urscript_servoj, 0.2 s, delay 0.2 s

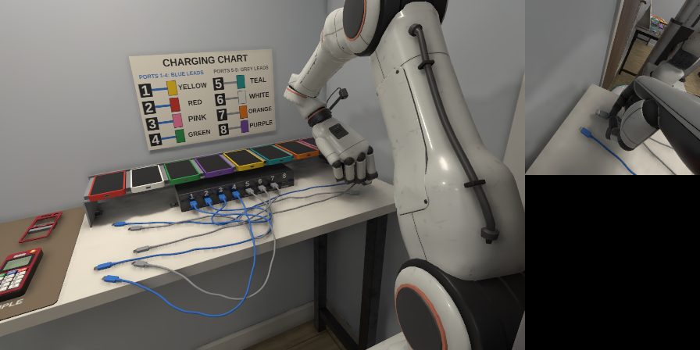R joints 14 27 87 -63 120 134, 512 -241 24, 6 -30 -95, -100 -2 -6, 0, tips 22 57 155, 27 74 157, 9 64 89, -14 61 80, -31 59 73. Torso joints 310. Base. Camera -71 268 343, 87 -34 -36, -39 -92 -7
servoj([0.2415, 0.4628, 1.5115, -1.1056, 2.0959, 2.3330])
rq_move(255)
set_thumb([0.022, 0.057, 0.155])
set_index([0.027, 0.074, 0.157])
set_middle([0.009, 0.064, 0.089])
set_ring([-0.014, 0.061, 0.080])
set_little([-0.031, 0.059, 0.073])
set_torso([0.310])
set_base([0.000, 0.000, 0.0000])

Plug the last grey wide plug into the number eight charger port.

servoj([0.2042, 0.3604, 1.6400, -1.1292, 1.9536, 2.1836])
set_thumb([0.026, 0.072, 0.148])
set_index([0.029, 0.062, 0.149])
set_middle([0.009, 0.064, 0.088])
set_little([-0.030, 0.059, 0.073])
set_base([0.000, 0.000, -0.0001])
